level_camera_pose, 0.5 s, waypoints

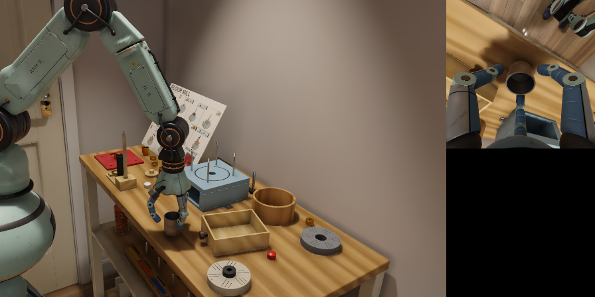R -110 587 965, 0 100 0, -56 0 83, 65, tips 0 -41 146, 35 20 146, -35 20 146. Base. Camera 641, 2 36 93, 100 -5 0
R472647491500600500444500583065t500500500i500500500m500500500 B500500500

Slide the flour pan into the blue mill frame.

R473637491500600500444500583065i501500500m499500500
